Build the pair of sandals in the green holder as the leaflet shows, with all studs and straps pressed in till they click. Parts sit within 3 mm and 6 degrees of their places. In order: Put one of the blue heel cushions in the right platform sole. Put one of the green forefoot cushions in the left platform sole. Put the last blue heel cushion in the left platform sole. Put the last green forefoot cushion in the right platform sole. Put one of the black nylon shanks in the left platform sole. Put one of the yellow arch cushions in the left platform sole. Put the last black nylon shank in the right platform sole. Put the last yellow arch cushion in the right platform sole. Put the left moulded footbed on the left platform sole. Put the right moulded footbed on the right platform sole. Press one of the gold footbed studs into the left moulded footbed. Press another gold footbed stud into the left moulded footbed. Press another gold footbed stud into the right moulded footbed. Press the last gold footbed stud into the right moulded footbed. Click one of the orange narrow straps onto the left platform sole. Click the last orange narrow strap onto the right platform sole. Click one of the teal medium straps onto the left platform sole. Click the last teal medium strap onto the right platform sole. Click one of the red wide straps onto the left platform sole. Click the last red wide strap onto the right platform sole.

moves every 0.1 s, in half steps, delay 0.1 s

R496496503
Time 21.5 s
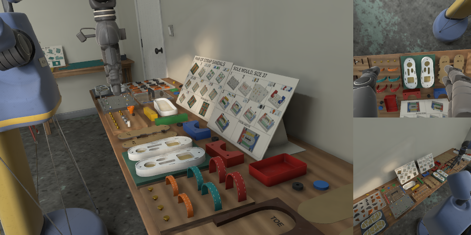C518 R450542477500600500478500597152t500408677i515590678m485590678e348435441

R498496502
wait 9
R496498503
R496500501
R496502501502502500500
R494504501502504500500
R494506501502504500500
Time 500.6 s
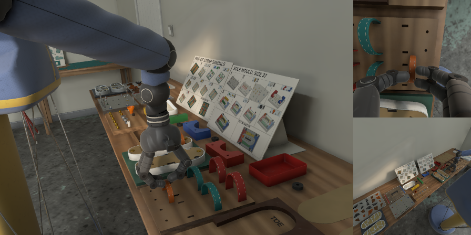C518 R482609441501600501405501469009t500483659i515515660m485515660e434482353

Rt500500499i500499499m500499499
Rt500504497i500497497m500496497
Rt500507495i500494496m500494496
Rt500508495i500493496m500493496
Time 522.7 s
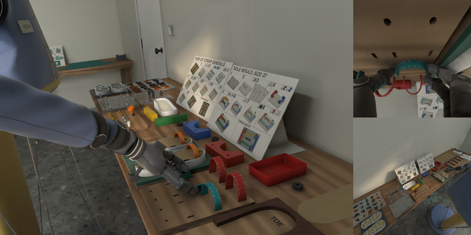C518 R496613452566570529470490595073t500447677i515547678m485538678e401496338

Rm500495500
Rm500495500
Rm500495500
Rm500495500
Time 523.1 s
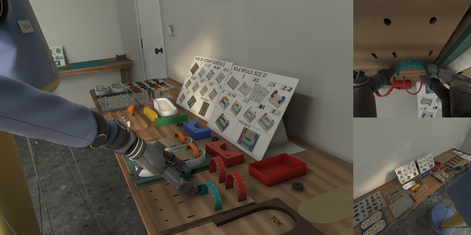C518 R496613452566570529470490595071t500447677i515547678m485533678e401496338

Rm500495500
Rm500495500
Rm500495500
Rm500495500
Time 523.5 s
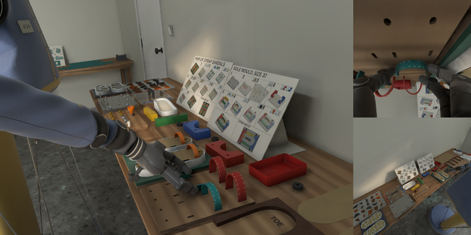C518 R496613452566570529470490595068t500447677i515547678m485527678e401496338

Rm500495500
Rm500495500
Rm500495500
Rm500495500
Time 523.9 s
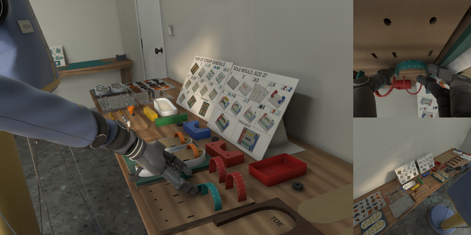C518 R496613452566570529470490595065t500447677i515547678m485521678e401496338

Rm500495500
Rm500495500
Rm500495500
Rm500495500
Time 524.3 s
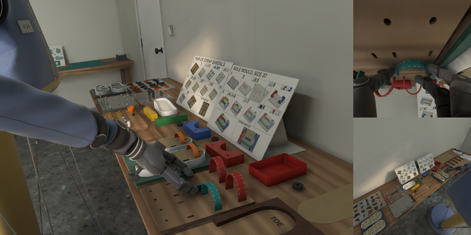C518 R496613452566570529470490595062t500447677i515547678m485516678e401496338

Rm500495500
Rm500494500
Rt500501500i500499500m500499500
Rt500505500i500496500m500498499
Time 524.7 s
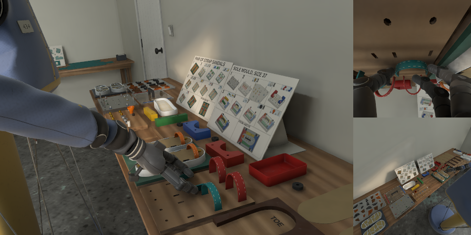C518 R496613452566570529470490595059t500447677i515547678m485510678e401496338

Rt500507499i500495499m500498498
hold
Rt500506499i500493499m500497499
hold
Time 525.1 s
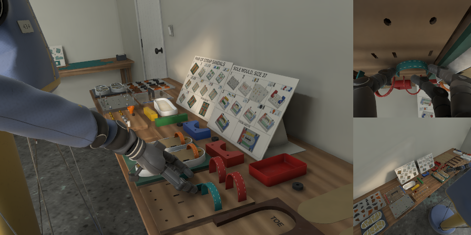C518 R496613452566570529470490595055t500450676i515548678m485507677e401496338

Ri500491500
Rm500499500
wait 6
R496484501
R494474499498500502500
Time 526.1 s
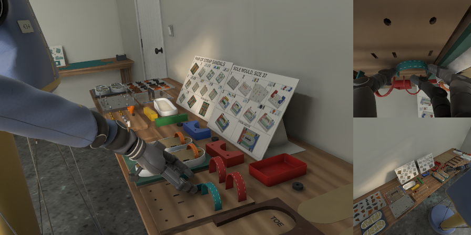C518 R496613452566570529470490595054t500450676i515547678m485505677e400496338

R496474499496500511500
R498480502493500520500
R500484502489500528500
R500484500486500535500
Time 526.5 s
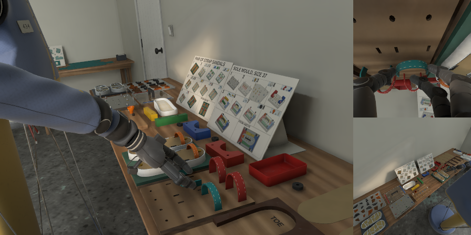C518 R495609451561575527470490595054t500450676i515547679m485505677e401493338

R499482496485500537500
R497482494485502537500
R495484495485502537500e587474539
R497484494485502537500
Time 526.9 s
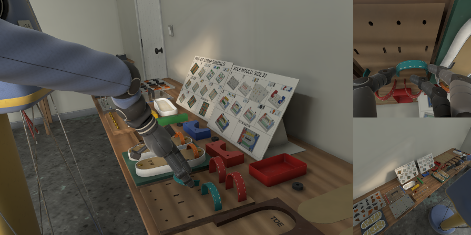C518 R494607450541589520473491596054t500450676i515547679m485505677e413489342

R499484494485502537500
R495488497483502538500
R495488497482500536500
R495490495482500536500
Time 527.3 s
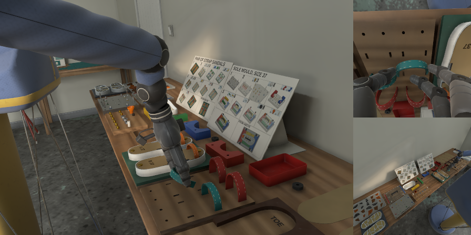C518 R493605448517598510475494597054t500450676i515547679m485505677e430484351

R495490493485502537500e580480556
R493492495485502537500
R493492495484502535500
R491494496482500536500e587452575
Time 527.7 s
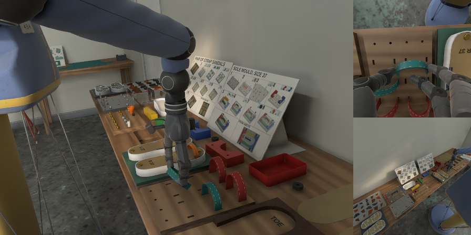C518 R491604446492600500477498597054t500450676i515547679m485505677e445481361

R493494493482500536500e589440585
R495492493482500536500e583450586
R491496494485502537500e575472588
R491496494484500535500e574472594
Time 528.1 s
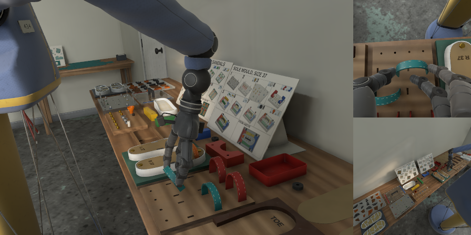C518 R489603445467594489477503597054t500450676i515547679m485505677e461472377

R490498492484500535500e574480604
R490498492484500535500e571484607
R488504492486500533500e565490608
R491506494487500527500e559492607
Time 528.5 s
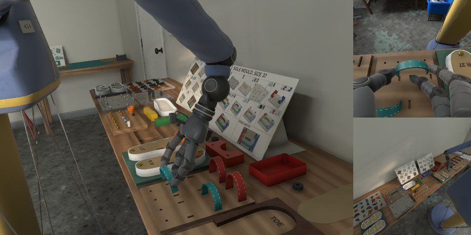C518 R487603442445581480476507597054t500450676i515547679m485505677e475466397

R493518495491500516500e544494585
R491528496e527500556
R493520495e511504524
R496504499e503506508
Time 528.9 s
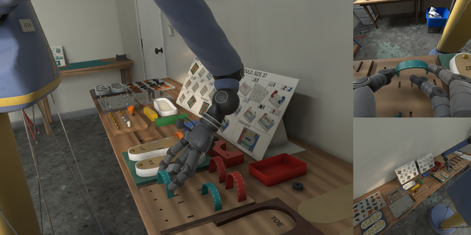C518 R485607441434572476475510596054t500450676i515547679m485505677e484464413

Re503504506
hold
R497500505
R498502502500500500500
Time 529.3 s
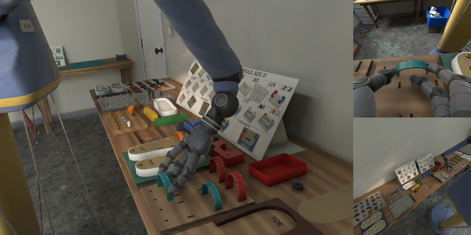C518 R485608440435572476475510596054t500450676i515547679m485505677e484464414

R498506500500500502500
R498508502499500504500
R498506502
R498504502
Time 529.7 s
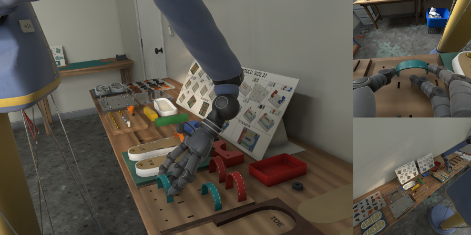C518 R485609441434571476475510596054t500450676i515547679m485505677e485466415

R496504501
R496504501
R498504502
R498504502
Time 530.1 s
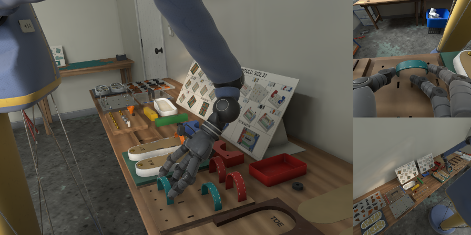C518 R485611441433570475475510596054t500450676i515547679m485505677e485467416

R498502502
R498496502
hold
hold
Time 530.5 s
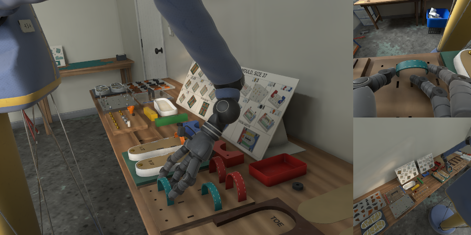C518 R485611441433570475475510596054t500450676i515547679m485505677e486468416

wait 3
Rt500504500i500493499
Rt500502500i500497500
Rt500499500i500501500m500501500
Rt500498500i500502500m500502500
Rt500497500i500503500m500504500
Rt500496500i500504500m500505500
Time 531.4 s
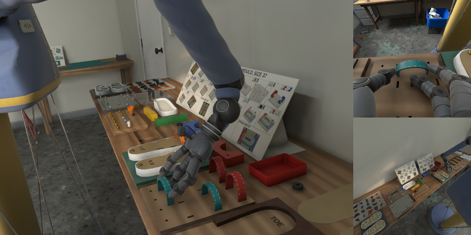C518 R485611441433570475475510596057t500448676i515549679m485506676e485468416

Rt500489500i500511500m500520501
Rt500482500i500518500m500532502
Rt500483500i500517499m500541502
Rt500492500i500509499m500536501
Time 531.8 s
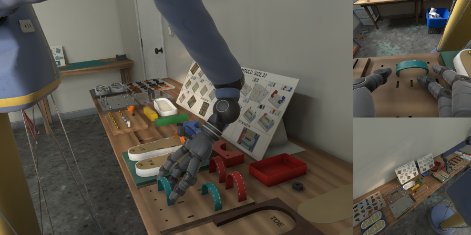C518 R485611441433570475475510596089t500434677i515562679m485529678e485468416

Rt500501500i500501499m500527499
Rt500505500i500496500m500523499
R496500501t500506500i500495500m500519498
Rt500505500m500516498
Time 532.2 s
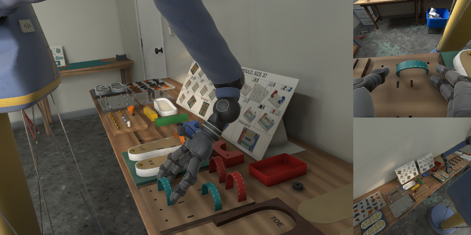C518 R485611441433570476475510596107t500432677i515565678m485558678e485468416

Rm500513499
hold
Rm500499501
Rm500497501
Rm500496501
Rm500496501
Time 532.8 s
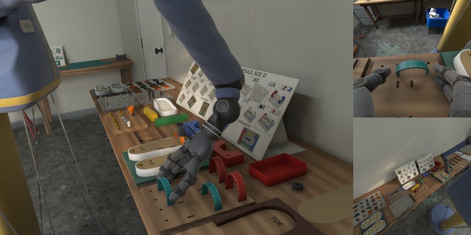C518 R485611441433570476475510596106t500436676i515563678m485567678e485468416

Rm500496501
Rm500495500
Rm500495500
Rm500494500
hold
hold
Rm500496501
hold
Rm500495501
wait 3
R498482500
R496464501
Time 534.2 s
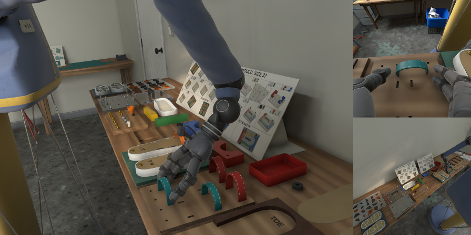C518 R485611441433570476475510596104t500436677i515563678m485563678e485467415

R494446501501500496500m500498500
R492440499502500491500m500502500
R491452498507502480500m500503500
R491470498509502470500
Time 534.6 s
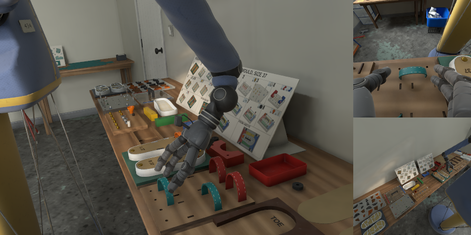C518 R484602440436573476475510596103t500436677i515563678m485560678e482460410

R489480498512502465500e435462402
R490482500513504463500e429470403
R490482500513504463500
R490480500513504463500
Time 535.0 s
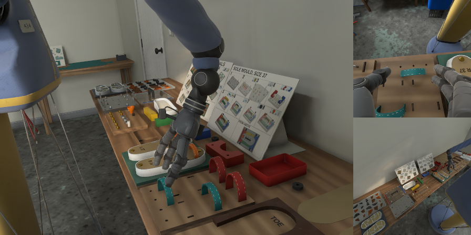C518 R483598440455588483479508597104t500436677i515563678m485562679e469451390

R487482498513504463500
R486484499513502463500
R487484498512502465500e408522407
R490484500510502468500e409542413
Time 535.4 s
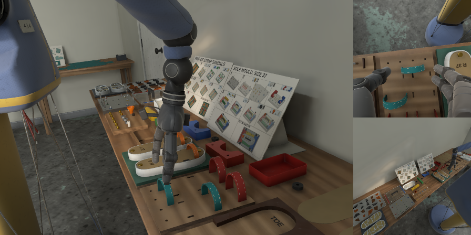C518 R482595439480598493482504598104t500436677i515563678m485562679e451450370

R492488499509502474500e422544431
R492492501507502482500e440536448
R496494503504502489500
hold
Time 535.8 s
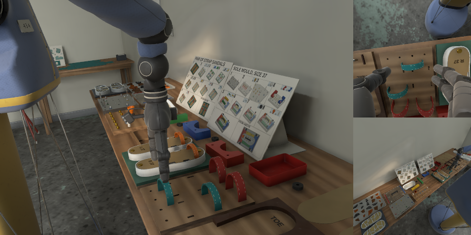C518 R481593439498600500484500599104t500436677i515563678m485562679e436457356

hold
hold
hold
Rt500496501i500504501m500505500
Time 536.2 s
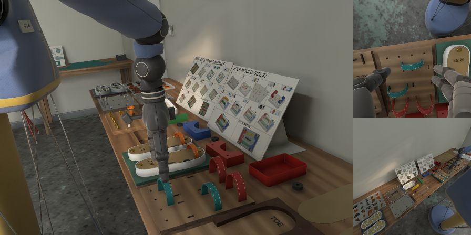C518 R481593439500600500485500599104t500436677i515563678m485562679e435458355

Rt500487502i500513502m500514501
Rt500478501i500522501m500518501
Rt500479500i500522499m500518500
Rt500488499i500515498m500514499
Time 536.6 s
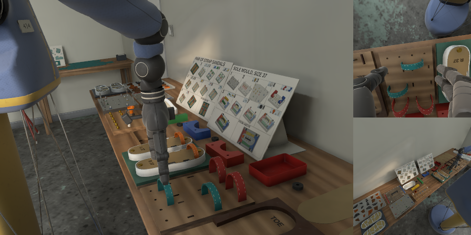C518 R481593439500600500485500599130t500423678i515576680m485575680e435458355

Rt500492499m500510499
Rt500496499
hold
R498498500500498500500t500504499i500495500m500496499
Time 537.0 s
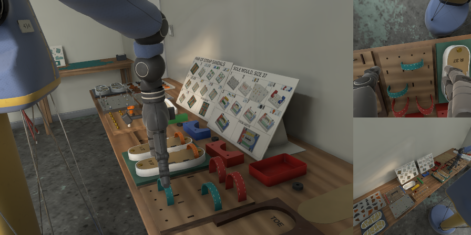C518 R481593439500600500485500599152t500408677i515590678m485590678e435458355

R498498502500486500500t500512500i500487500m500488500e495516495
R496498503500470500500i500488500e490526490
R496498501500452500500t500510500i500489500m500489500
R498498502500440500500t500508500i500489500m500489500e493524493
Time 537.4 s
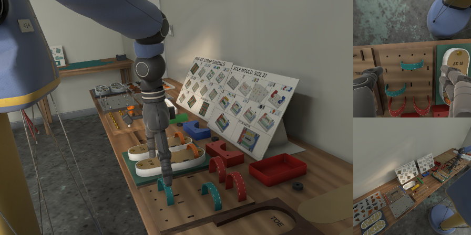C518 R481593439500600500474500597139t500418677i515579678m485580679e434460354

R498498502498432500500i500488500m500489500e492532491
R498500502498428500500t500506500i500489500m500489500
R498500502500426500500t500506500i500489500m500489500e498504498
R498498502500426500500t500507500i500488500m500489500
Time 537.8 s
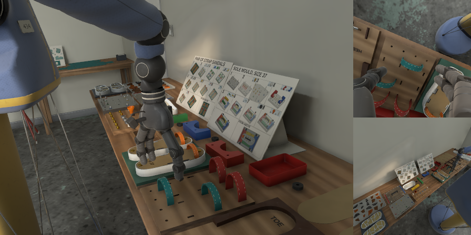C518 R481593439500600500427500568115t500428677i515565678m485566678e433464353

R496498503500426500500t500508499i500488500m500489500
R496500503500426500500t500509499i500488500m500489500e498498498
R498498500500426500500t500509500i500488496m500489499
R498498502500426500500t500509500i500488491m500488494
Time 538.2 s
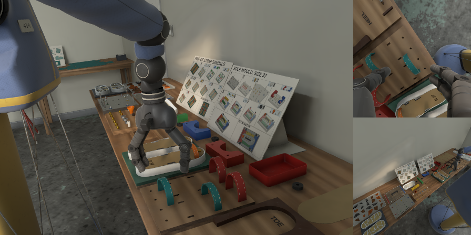C518 R481594439500600500404500526094t500436677i515552678m485554678e434463354

R498498502500430500500t500509500i500487484m500488488e498500498
R498500502500434500500t500509500i500489486m500487484
R498510502500454500500t500511496i500490491m500489488
R496522503500474500500t500512490i500490497m500490493
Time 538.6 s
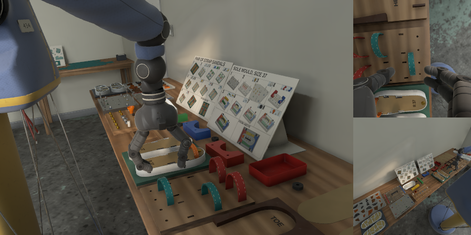C518 R481594439500600500403500475067t500447677i515535664m485537667e434463354

R496526501t500512486i500490499m500491498e495532493
R498522500500498498500t500512486i500487500m500488499e490536490
R498512500t500510491i500488500m500487500
Rt500508496i500495500m500488500
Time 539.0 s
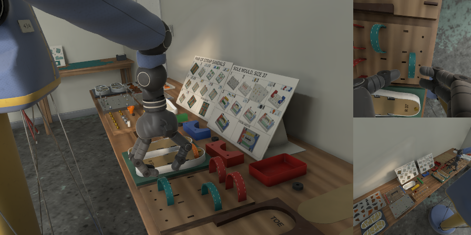C518 R481599439500600500407500463039t500463663i515523660m485525660e435468354

Rt500506499i500494500m500495500
Rt500505500m500496500
Rt500507500
Rt500513500
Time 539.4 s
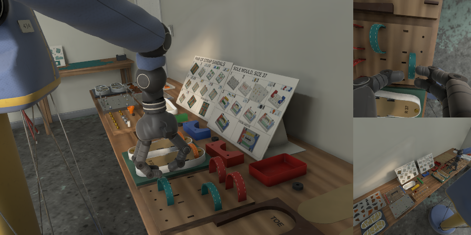C518 R481600439500600500407500463021t500472659i515515661m485515660e435468354

Rt500504499i500498499m500497499
Rt500503500i500500499m500500499
Rt500500499i500500499m500499499
Rt500505498i500498498m500498498
